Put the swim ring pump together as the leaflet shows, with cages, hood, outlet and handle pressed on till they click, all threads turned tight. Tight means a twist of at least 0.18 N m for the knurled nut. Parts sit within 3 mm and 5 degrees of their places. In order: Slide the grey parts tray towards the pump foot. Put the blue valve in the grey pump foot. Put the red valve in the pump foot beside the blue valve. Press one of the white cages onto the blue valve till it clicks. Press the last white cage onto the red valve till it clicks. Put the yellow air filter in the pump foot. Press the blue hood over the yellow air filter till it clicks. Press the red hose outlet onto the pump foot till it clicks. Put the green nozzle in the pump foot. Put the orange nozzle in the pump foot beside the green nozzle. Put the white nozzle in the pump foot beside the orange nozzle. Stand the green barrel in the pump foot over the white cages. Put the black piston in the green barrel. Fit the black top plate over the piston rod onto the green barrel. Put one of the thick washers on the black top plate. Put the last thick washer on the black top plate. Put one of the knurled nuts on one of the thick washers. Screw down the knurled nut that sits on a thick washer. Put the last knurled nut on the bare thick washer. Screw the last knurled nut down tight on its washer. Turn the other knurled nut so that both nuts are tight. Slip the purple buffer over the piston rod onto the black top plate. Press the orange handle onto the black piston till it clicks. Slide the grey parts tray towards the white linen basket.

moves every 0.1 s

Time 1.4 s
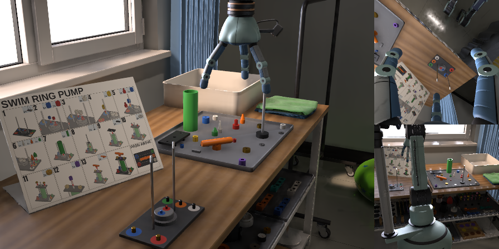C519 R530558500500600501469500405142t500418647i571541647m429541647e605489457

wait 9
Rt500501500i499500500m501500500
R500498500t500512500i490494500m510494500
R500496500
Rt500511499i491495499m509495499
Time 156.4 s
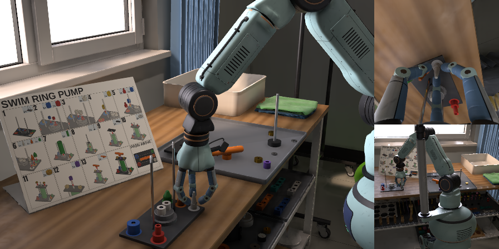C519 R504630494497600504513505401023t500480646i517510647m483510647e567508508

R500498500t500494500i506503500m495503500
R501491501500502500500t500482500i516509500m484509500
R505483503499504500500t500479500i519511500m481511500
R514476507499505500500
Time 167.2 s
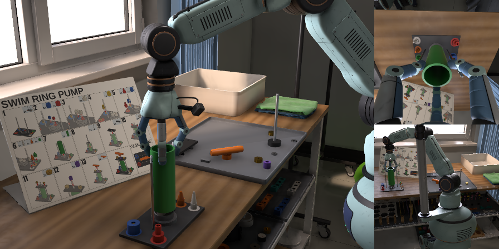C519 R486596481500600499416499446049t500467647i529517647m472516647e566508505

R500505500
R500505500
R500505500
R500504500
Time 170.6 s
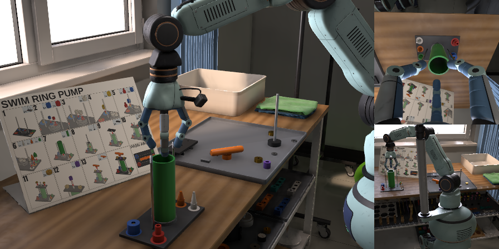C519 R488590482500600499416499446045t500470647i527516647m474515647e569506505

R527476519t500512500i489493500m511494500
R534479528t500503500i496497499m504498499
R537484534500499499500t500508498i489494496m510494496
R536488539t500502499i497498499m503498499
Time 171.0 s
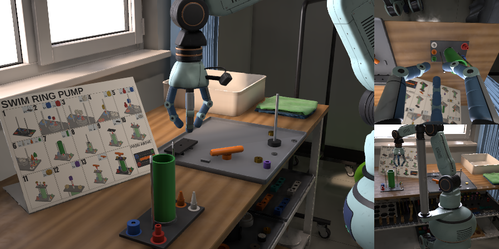C519 R503581495499600498416498446025t500478646i517510645m483510645e583496512

R535491543t500508497i490495496m509494496
R533494545t500502501i500500502m500500502
R532495545t500503499i496498499m503498499
R531496545t500499502i503502503m497502503
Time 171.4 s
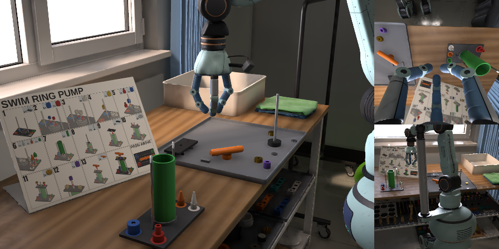C519 R517579514499600498416498446018t500482645i514508645m486508645e599490517

R531497546t500503499i495497498m505497498
R530497547t500497501i502501501m498501501
R529497546t500499501i502501501m498501501
R530497547
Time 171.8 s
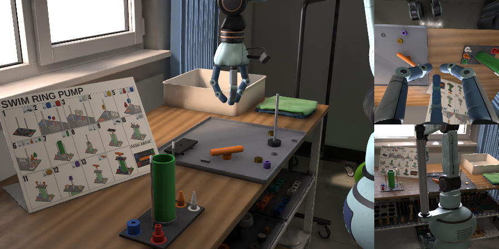C519 R530577535500600498416499446020t500481646i515509646m485509646e610487518

R530498547501499500500
R530499546
R530499546
R530499547
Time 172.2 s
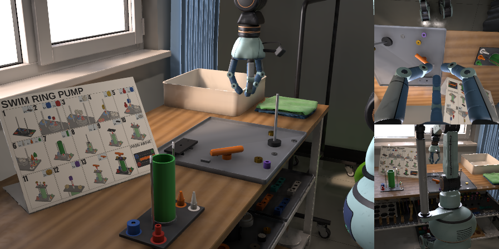C519 R544577555499600498417498445021t500481647i516509647m484509646e616486515

R529499547
R529500547
R530501547
R531501548
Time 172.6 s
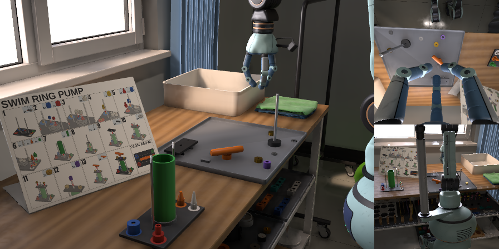C519 R557577575499600498417498445021t500481647i516509647m484509646e613486515

R530502548
R529505547
R529508546502499499500
R526512544
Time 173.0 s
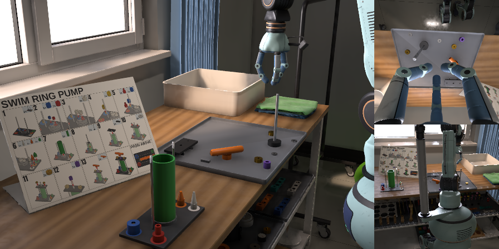C519 R570579595499600499417499444021t500481647i516509647m484509646e608487521

R522516538
R516520529
R510522520
R505519510
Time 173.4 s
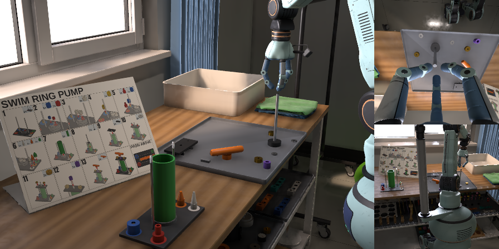C519 R576588606500600499417500444021t500481647i516509647m484509646e605490531

R502514503
R500508500
hold
hold
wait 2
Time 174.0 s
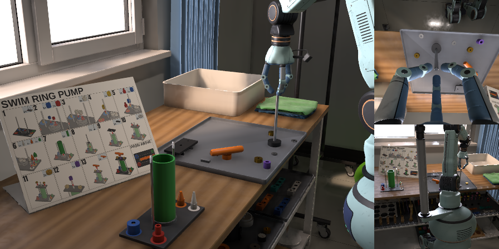C519 R576590606500600500417500444021t500481647i516509647m484509646e604490533

R500508500
R500514500
R500515500
R500512500
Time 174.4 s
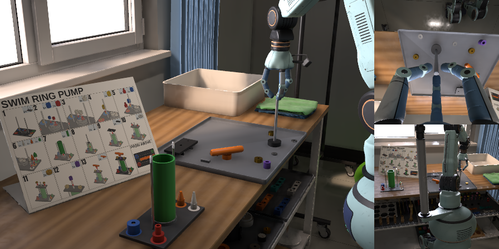C519 R576594606500600500417500444021t500481647i516509647m484509646e603491535

R500507500
hold
hold
Rt500505500i496497500m504498500
hold
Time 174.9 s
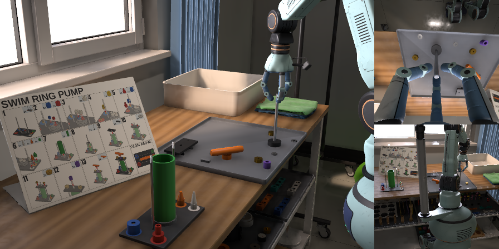C519 R576597606500600500417500444020t500482647i516509647m484509647e603491535

Rt500505500i495497500m504498500
Rt500505500i495497500m504498500
Rt500505500i495497500m504498500
Rt500505500i495497500m504497500
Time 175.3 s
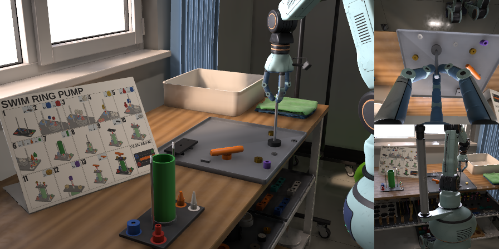C519 R576597606500600500417500444008t500488647i510506647m489507647e603491535

Rt500500499i499500500m505497500
Rt500504498i494497497m504497498
Rt500511494i487492491m512494492
Rt500514493i483490489m514492490
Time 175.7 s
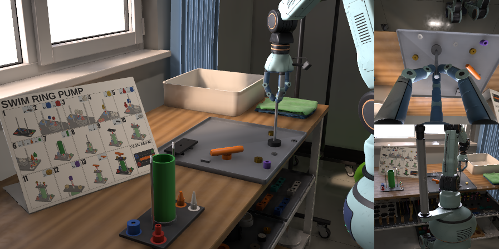C519 R576597606500600500417500444006t500489647i509505647m490505647e603491535

Ri484491490
Rt500512494
hold
Ri485491490
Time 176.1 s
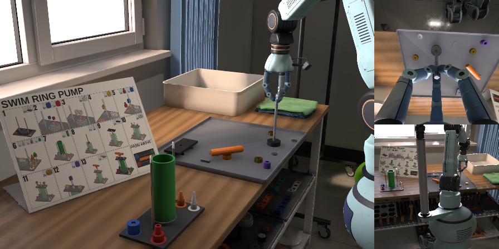C519 R576597606500600500417500444004t500490646i509505647m491505646e603491535

hold
R500498500
R499491500
R496483500
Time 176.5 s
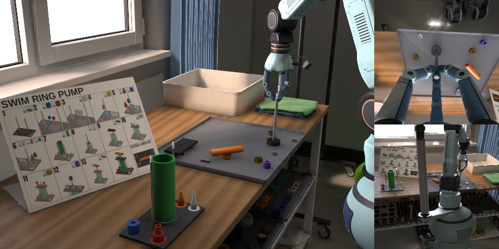C519 R576595606500600500417500444004t500490646i509505647m491505646e603491535

R483479499
R469480497
R460481490i485490490m514491491
R457482481t500514492i483489488m516490489
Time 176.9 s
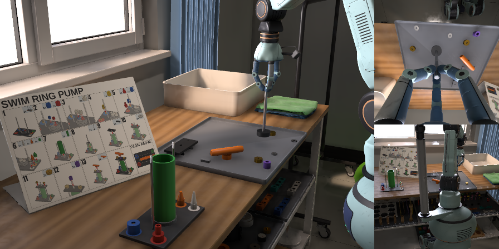C519 R564587604501600500417501444004t500490646i509505647m491505646e602491533

R458482475t500515491i481488486m518489487
R459483471t500516491i480487486m519489487
R461483469499501501500
R462483468
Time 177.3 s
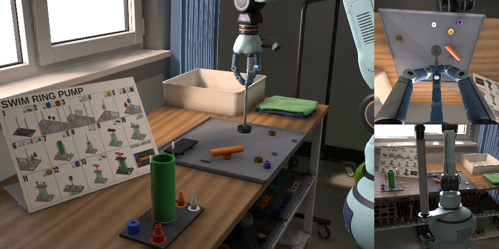C519 R546579592500600500417501445004t500490646i508505647m491505646e600491529

R464482466
R465482464
R468481462
R470481461
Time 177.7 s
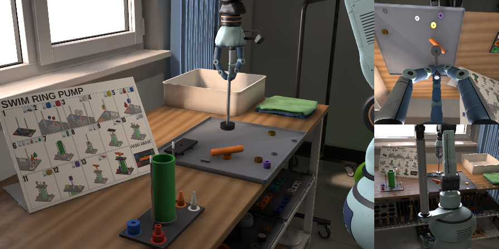C519 R531571576500600500417500445004t500490646i509505647m491505646e600490526

R473481459
R475481458
R477480457
R478480456
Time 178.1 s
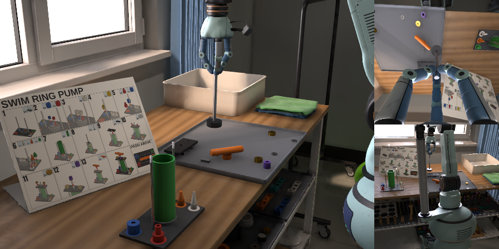C519 R520562558500600500416500445004t500490646i509505647m491505646e599490523

R480480455
R481480455500501500500
R482480455
R483480455499500500500
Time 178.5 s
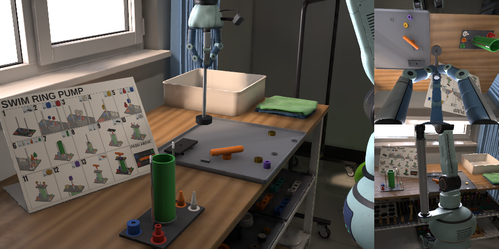C519 R511553538500600501416500446004t500490646i509505647m491505646e597491521

R483481454
R483481454
R482483454
R482485453
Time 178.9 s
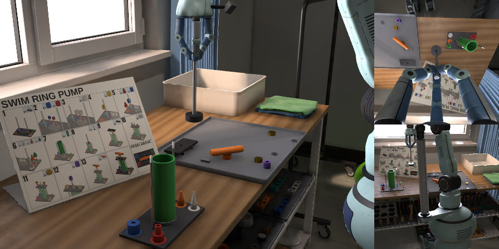C519 R504545517500600501416500446004t500490646i509505647m491505646e590493517

R481487453
R480490453
R478497453
R477504454
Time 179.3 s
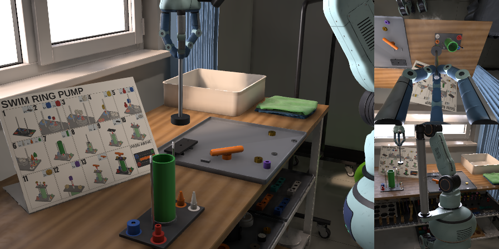C519 R496541499500600500416500446004t500490646i509505647m491505646e578499511

R478512460
R481518468500501500500
R486522478
R491523486
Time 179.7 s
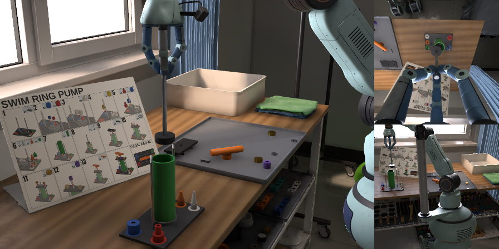C519 R487548482500600501416501446004t500490646i509505647m491505646e568507503

R497519494
R500514499
R500507500
Rt500511494i486491491m513491491
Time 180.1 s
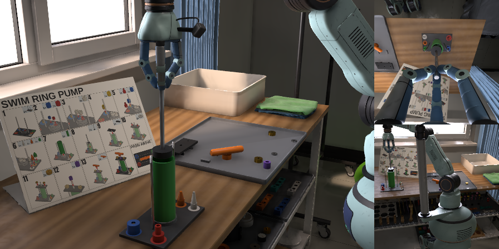C519 R486554480500600500416500447004t500490646i509505647m491505646e569507503

hold
hold
hold
R500501501499500500500
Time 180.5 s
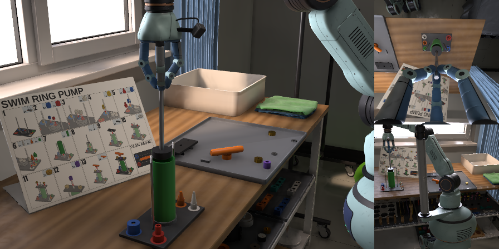C519 R486554480500600500416500446004t500490646i509505647m491505646e569507503

R500502501498500499500
R500502501498500499500
R500502500
R500503500
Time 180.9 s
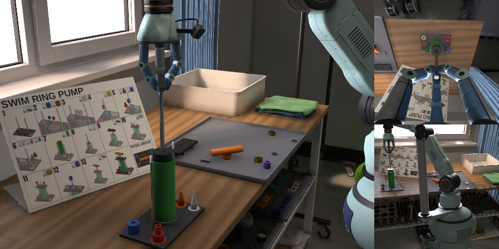C519 R486555481501600498416499446004t500490646i509505647m491505646e569507504

R500504500
R500505500
R500505500
R500503500
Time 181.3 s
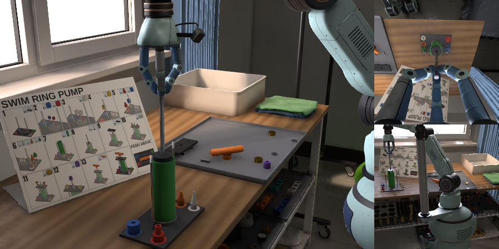C519 R486558480501600498416500446004t500490646i509505647m491505646e569506504

hold
hold
R500509500
R500518500
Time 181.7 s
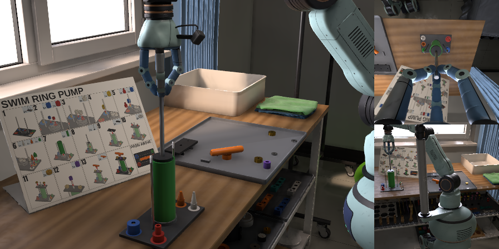C519 R486559480501600498416500446004t500490646i509505647m491505646e569506504

R500523500
R500526500t500513493i484489489m515491490
R500528500t500515492i482488488m517490488
R500528500t500516491i480487486m519488486
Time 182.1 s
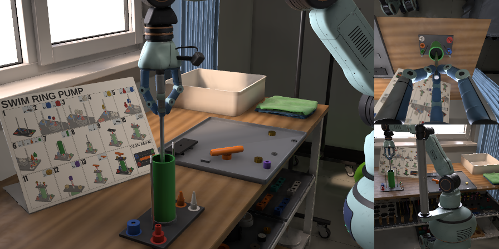C519 R486571481501600498416500446004t500490646i509505647m491505646e569506505

R500527500
R500526500
R500523500m518489487
R500518500t500514493i483489489m516490490
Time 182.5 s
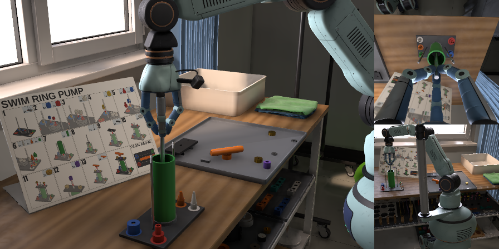C519 R486582481501600498416500446004t500490646i509504647m491505646e568507505

R500509500t500512494i485490491m514491491
R500503500i486491491m513492492
hold
hold
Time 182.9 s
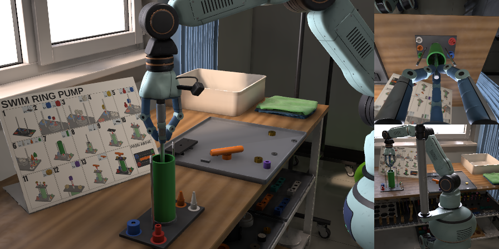C519 R486585480501600498416500446004t500490647i509505647m491505646e568507505

hold
R500501500
R500503500
R500503500
R500502500
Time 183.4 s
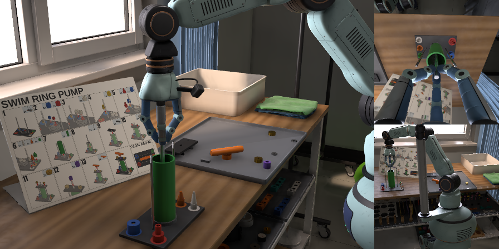C519 R486586480501600498416499446004t500490647i509505647m491505646e568507505

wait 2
Rt500506497i493495496m507496496
Rt500501500i499500500m501500500
Rt500498500i502501500m498501500
Rt500496500i503502500m496502500
Rt500493499i507504499m494503499
Rt500493500m494503500
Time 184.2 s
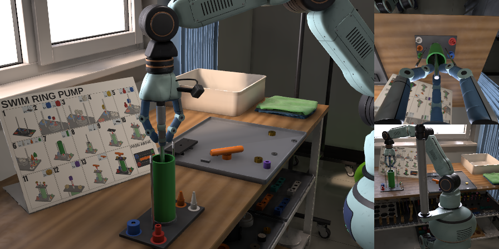C519 R486586480501600498416499446015t500484646i513507647m486508646e568507505

Rt500496500i504503500m497502501
Ri501501500m499501501
hold
hold
R500491500t500489500i510506500m490506500
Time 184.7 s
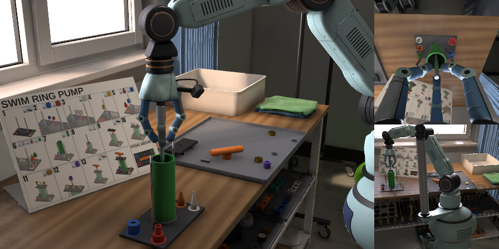C519 R486586480501600498416500446021t500481647i516509647m484509647e568507505

R500480501t500477500i520512500m480512500
R500470508500503500500t500467500i530517500m471517500
R500467517500507500500t500474500m476513500
R501477533500510500500m485508499
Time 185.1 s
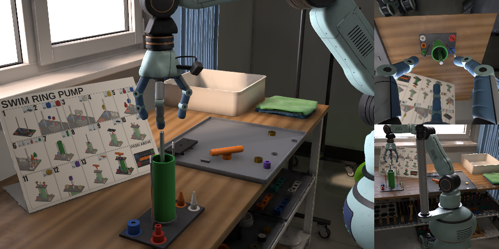C519 R486573486500600498412499452085t500449647i543525647m457525647e570505506

R503490547501512500500
R505505552501512500500
R507517551501512500500
R508524549500513499500
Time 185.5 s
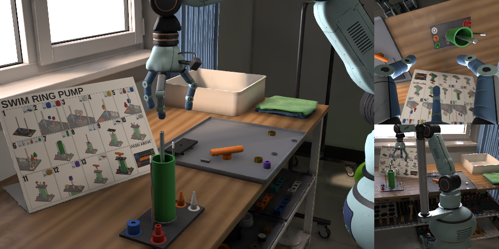C519 R488577508500600498405500469092t500446647i547527647m453527646e574502514

R508526548500513499500
R507525548501513500500
R506525549501513500500
R505524550501513500500
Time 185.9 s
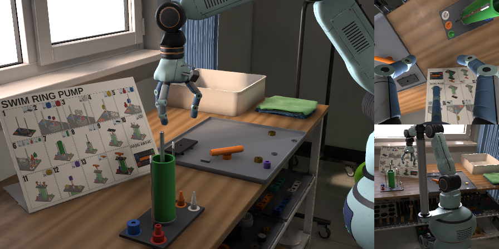C519 R491588529500600498401500489092t500446647i547527647m453527646e574502521

R504524550501513500500
R503524550501512500500
R502523550501512500500
R501522551501513500500
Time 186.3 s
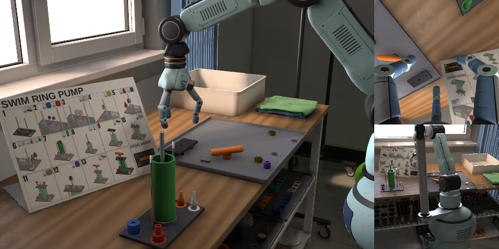C519 R492598552500600498400500508092t500446647i547527647m453527646e571506529

R501522550501513500500
R502523550501512500500
R502523551501513500500
R501524550501513500500
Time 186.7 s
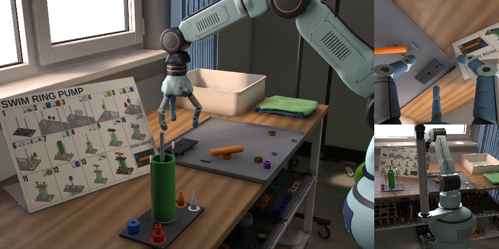C519 R493607571500600498403501525092t500446647i547527647m453527646e566513538

R501525549502512500500
R501526544502512501500
R501527538501511501500
R500527527501509500500
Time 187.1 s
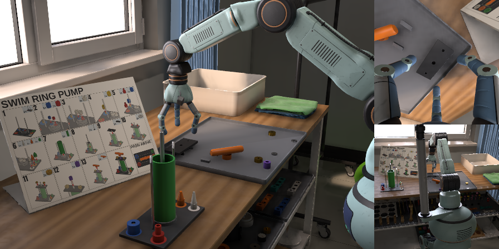C519 R493620592500600499410500543092t500446647i547527647m453527646e562523548

R500526516501507500500
R500521506501504501500
R500515501
R500508500500501500500
